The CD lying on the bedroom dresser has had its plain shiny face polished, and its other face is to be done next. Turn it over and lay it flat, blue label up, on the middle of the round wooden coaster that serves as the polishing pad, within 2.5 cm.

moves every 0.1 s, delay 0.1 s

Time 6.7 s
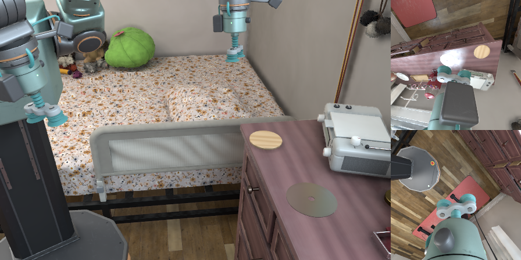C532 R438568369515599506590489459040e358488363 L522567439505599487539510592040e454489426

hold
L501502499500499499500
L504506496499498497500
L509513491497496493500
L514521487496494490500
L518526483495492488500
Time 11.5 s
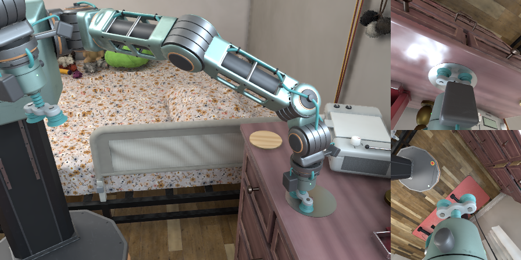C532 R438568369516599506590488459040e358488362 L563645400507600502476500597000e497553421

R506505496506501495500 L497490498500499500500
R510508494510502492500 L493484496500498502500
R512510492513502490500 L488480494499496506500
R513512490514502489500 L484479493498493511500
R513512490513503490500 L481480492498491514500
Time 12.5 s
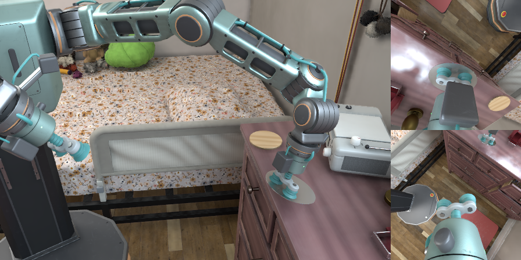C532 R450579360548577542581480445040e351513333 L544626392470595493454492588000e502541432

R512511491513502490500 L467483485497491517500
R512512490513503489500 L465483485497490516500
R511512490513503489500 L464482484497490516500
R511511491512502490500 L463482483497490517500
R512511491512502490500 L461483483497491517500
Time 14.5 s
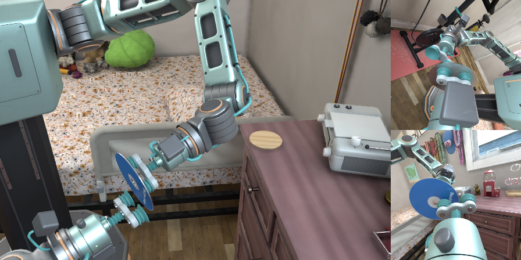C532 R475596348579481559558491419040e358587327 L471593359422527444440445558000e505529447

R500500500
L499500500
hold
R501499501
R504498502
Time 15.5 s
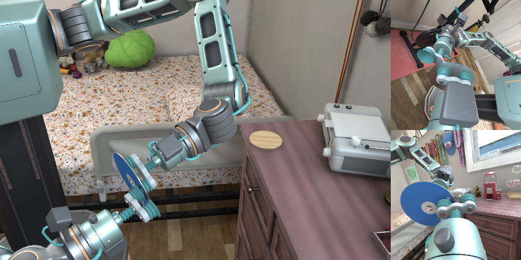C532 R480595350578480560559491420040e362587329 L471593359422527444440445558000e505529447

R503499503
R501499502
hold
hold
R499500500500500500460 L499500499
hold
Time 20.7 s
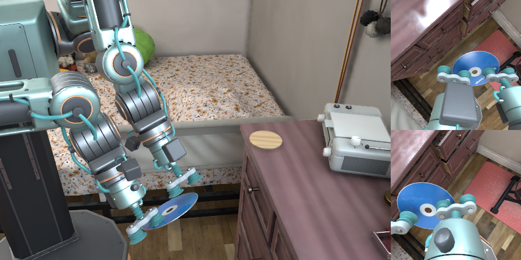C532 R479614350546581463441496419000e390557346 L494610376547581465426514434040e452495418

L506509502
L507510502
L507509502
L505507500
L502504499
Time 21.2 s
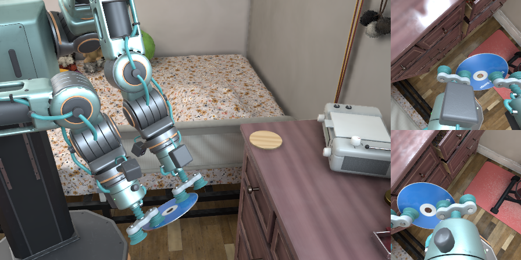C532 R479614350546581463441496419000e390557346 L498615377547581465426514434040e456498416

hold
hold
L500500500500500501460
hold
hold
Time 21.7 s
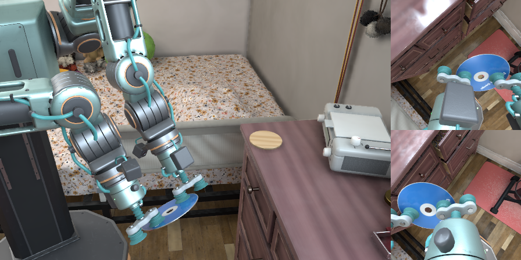C532 R479614350546581463441496419000e390557346 L498615376546581465426514434040e457498416

hold
hold
hold
L501500500500499499500
hold
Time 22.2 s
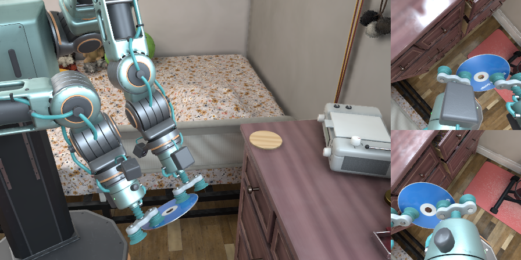C532 R479614350545581462441496419000e391556347 L498615376546581464426513435000e458498417

hold
R500500500500501500530
hold
hold
hold
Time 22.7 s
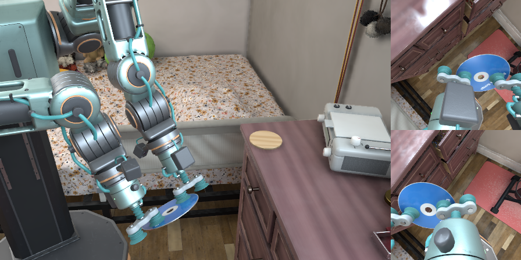C532 R479614350546581463441496420040e390557346 L498615376546581464426513435000e457498416

hold
hold
hold
R497496502 L500500501
R494491504 L501500505501498500500
R491488504e495488496 L508503519501494502500
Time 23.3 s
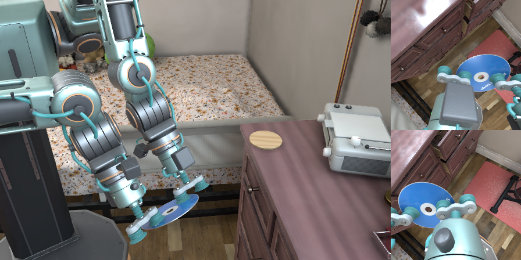C532 R478613351545581462440496420040e390555346 L498616377546581464426513434000e458498417

R490488503500499500500e495484495 L516505534502490504500
R491491501500498500500e493489493 L520507543502488506500
R492495500501498500500e492495492 L522507546502487506500
R493497498501498499500 L523506547503487506500
R493497497501497499500 L522505547503487506500
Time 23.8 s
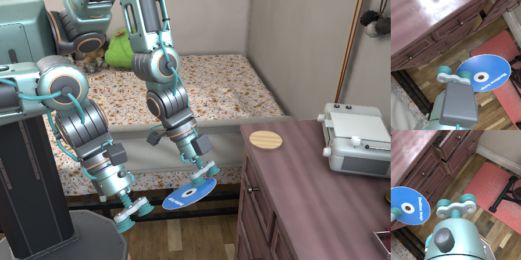C532 R473608352547581464442497418040e386550342 L508619397542587473438506422000e472497430

R493498497501497499500 L522505548503487506500
R492500496501498499500 L522505548503487506500
R492501496501498499500 L522506548503487506500
R493501495501498500500 L522505548504488506500
R493501494501498500500 L522505548504488506500
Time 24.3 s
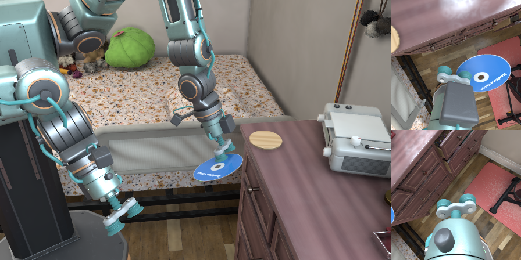C532 R469608350550580467446499416040e381551337 L520621423534592484457501410000e485498449

R493502494501497499500 L522505547503487506500
R493503493501497499500 L522506548503487506500
R493503493501498499500 L522506547504487506500
R492504493502498499500 L521507547504486507500
R491504491502497499500 L521509547504486508500
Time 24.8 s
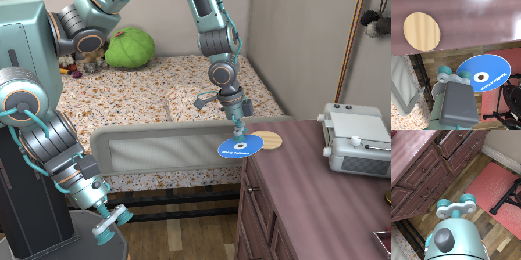C532 R465609347552580471450502413040e374553331 L532625449524597494478499402000e492501465

R491504491501497499500 L521510546503485508500
R491504491501497499500 L521512545504484508500
R491504492501497499500 L519514541504485508500
R491504491501497499500 L516515535504485508500
R491503492501497499500 L512515527503487508500
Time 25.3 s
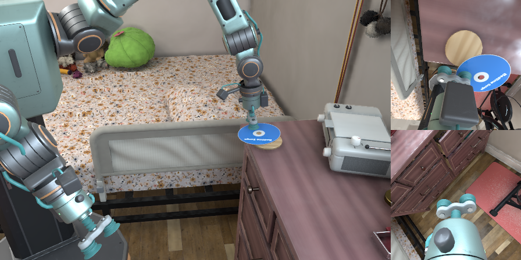C532 R460612342555580476455504411040e365556326 L543631473509600501506501400000e500511476

R492502494501498499500 L508513518503489506500
R493501496501499499500 L504508511503493504500
R494500496 L502504504502497502500
L500502501502499501500
hold
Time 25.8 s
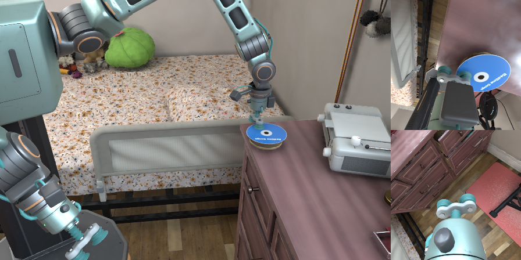C532 R456612339557579478457506410040e360556323 L546636480500600503520503402000e503517479

hold
R500500500 L500501500
L500503501503500501500
L501504501
L501505500503500501500
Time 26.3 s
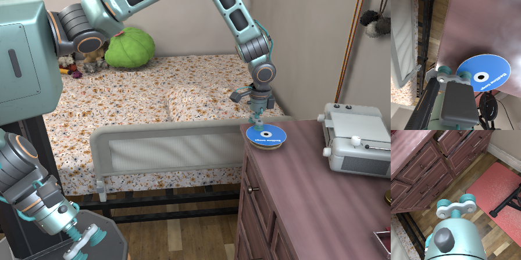C532 R456612339557579478457506410040e360556323 L546637480500600504520504402000e504518478

L501506501
L500505501
L500505500
L500505500
L500505500
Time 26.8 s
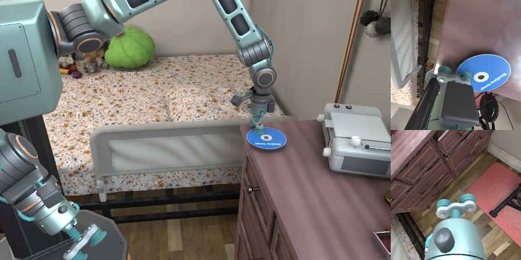C532 R456612339557579478457506410040e360556323 L547641480499600505520505402000e505521477

L500505500
L500500500500500500500
L500500500502500500500
hold
hold
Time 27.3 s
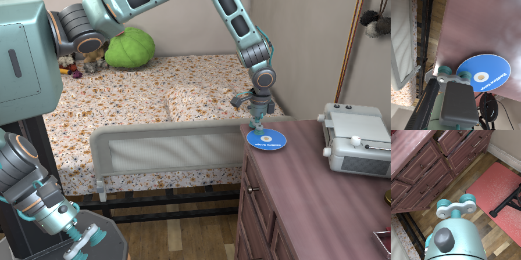C532 R456612339557579478457506410040e360556323 L547641480500600504520504402000e505521478

hold
hold
L500500501502500501530
L500500501503499501500
hold
hold
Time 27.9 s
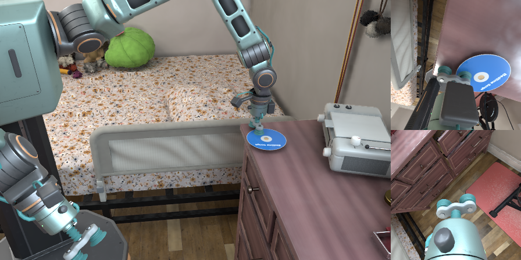C532 R456612339557579478457506410040e360556323 L547641480499600505521506402040e505521477

hold
L499495499
L498489498
L495480493499501496500
L490472486498501490500
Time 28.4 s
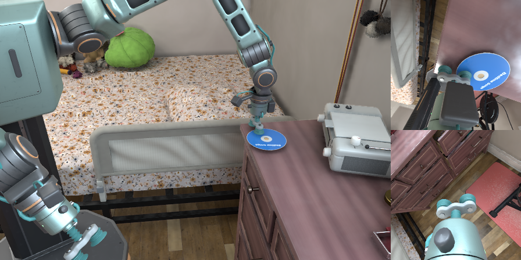C532 R456612339557579478457506410040e360556323 L546638479500600507521507402040e503516476

L485468479497501485500
L481469473496501484500
L478470470495501484500
L477471468495502483500
L479474470496501485500
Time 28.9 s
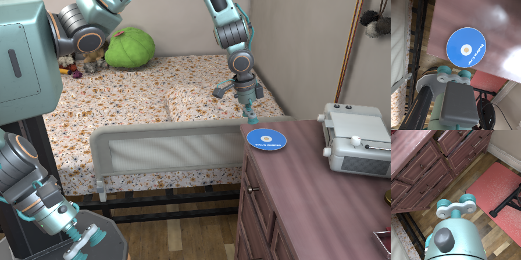C532 R456612339557579478457506410040e360556323 L537621466528596499519493402040e489498475

L482477475497501488500
L487483482498501492500e483485481
L492489489e487489479
L497494494499500499500e493495487
L499498498e497498496
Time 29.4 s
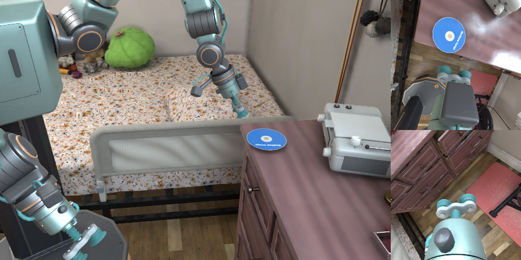C532 R456612339557579478457506410040e360556323 L529612456543590495516486402040e481490466

hold
L500500501
hold
hold
hold
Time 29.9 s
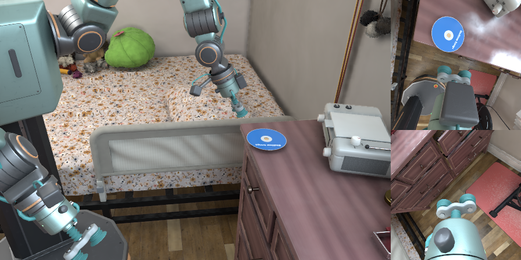C532 R456612339557579478457506410040e360556323 L529611455543590494516486402040e481490466

hold
hold
hold
hold
hold
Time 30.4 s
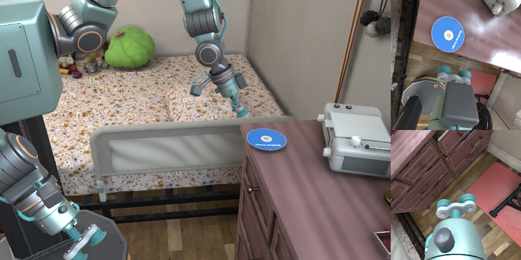C532 R456612339557579478457506410040e360556323 L529611455543590494516486402040e481490466

done
